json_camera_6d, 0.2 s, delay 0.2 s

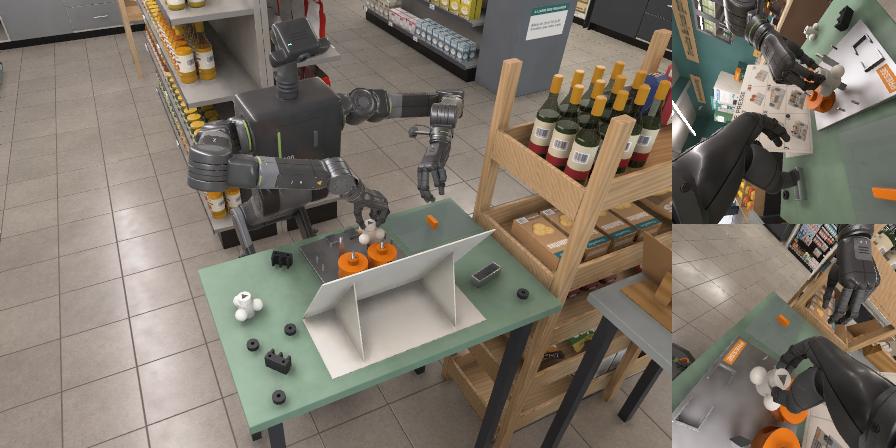R 93 -3 1410, 1 78 62, 90 -28 34, 25, tips 15 27 124, 24 68 125, 6 68 125, -10 43 56, -22 42 51. L 275 -83 1410, 26 94 23, 65 -35 68, 45, tips 15 -17 125, 24 -77 126, 6 -77 125, -9 -40 66, -22 -40 59. Base. Camera 992, -1 -78 -63
{"right": {"position": [0.093, -0.003, 1.410], "rotation": [-0.439, -0.556, 0.706, 0.898, -0.283, 0.336], "gripper": 0.025, "thumb": [0.015, 0.027, 0.124], "index": [0.024, 0.068, 0.125], "middle": [0.006, 0.068, 0.125], "ring": [-0.010, 0.043, 0.056], "little": [-0.022, 0.042, 0.051]}, "left": {"position": [0.275, -0.083, 1.410], "rotation": [-0.714, 0.030, 0.699, 0.649, -0.347, 0.677], "gripper": 0.045, "thumb": [0.015, -0.017, 0.125], "index": [0.024, -0.077, 0.126], "middle": [0.006, -0.077, 0.125], "ring": [-0.009, -0.040, 0.066], "little": [-0.022, -0.040, 0.059]}, "base": [0.000, 0.000, 0.000]}

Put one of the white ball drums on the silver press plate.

{"right": {"position": [0.093, 0.024, 1.432], "rotation": [-0.438, -0.556, 0.706, 0.899, -0.283, 0.335], "gripper": 0.011, "thumb": [0.015, 0.033, 0.123], "index": [0.023, 0.065, 0.125], "middle": [0.006, 0.065, 0.125], "ring": [-0.010, 0.043, 0.056], "little": [-0.021, 0.041, 0.051]}, "left": {"position": [0.275, -0.083, 1.411], "rotation": [-0.714, 0.030, 0.699, 0.649, -0.348, 0.677], "gripper": 0.045, "thumb": [0.015, -0.017, 0.125], "index": [0.024, -0.076, 0.125], "middle": [0.006, -0.077, 0.125], "ring": [-0.009, -0.040, 0.066], "little": [-0.021, -0.040, 0.059]}, "base": [0.000, 0.000, 0.000]}
